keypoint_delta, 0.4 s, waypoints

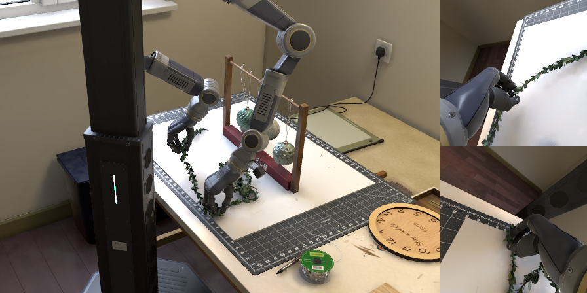R 26 1001 1324, 4 100 1, -95 4 -32, 5, tips 16 37 125, 22 58 127, 4 56 125, -13 50 122, -27 52 109. L -94 954 1599, 12 99 -3, 96 -12 -24, 5, tips 15 -37 125, 21 -57 125, 4 -56 125, -12 -57 121, -27 -58 109. Camera 1088, 1 51 86, 100 -3 0

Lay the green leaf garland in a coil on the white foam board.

R499500501496501499505500502t500503499i500496499m500500500r500500500l500500500 L446532625469506514476500503t500500500i500500500m500500500r500500500l500500500
